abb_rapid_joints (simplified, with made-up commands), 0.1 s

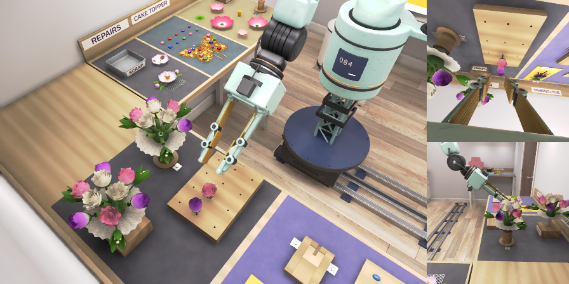R joints 4 42 116 -7 -30 5, 983 -42 160, 79 1 -61, 0 100 2, 42. Torso joints 150. Camera 1332 248 778, -49 -41 -77, -64 77 -1
MoveAbsJ [3.7,41.7,115.8,-7.0,-30.2,4.5], v10, fine, tool0;
g_MoveTo 42.2;
Set_torso [150.3];

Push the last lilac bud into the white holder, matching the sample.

MoveAbsJ [3.5,45.5,114.2,-8.9,-34.8,4.1], v300, fine, tool0;
